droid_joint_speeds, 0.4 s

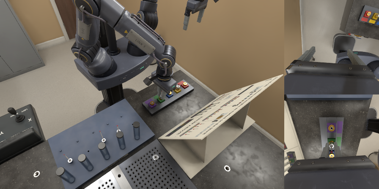R joints -24 38 -2 99 -21 52 129, 450 -61 62, 0 0 -100, -100 3 0, 14. L joints -13 -10 -11 109 -22 82 5, 311 301 239, 0 0 -100, 0 -100 0, 110. Torso joints 495. Base. Camera 762 -464 664, -48 43 -77, 67 74 0

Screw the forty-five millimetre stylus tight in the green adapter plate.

[-0.20, 0.01, -0.27, 0.00, 0.20, -0.05, 0.88, 0.73, 0.00, 0.00, 0.00, 0.00, 0.00, 0.00, 0.00, 0.00, 0.000, 0.000, 0.000, 0.000]
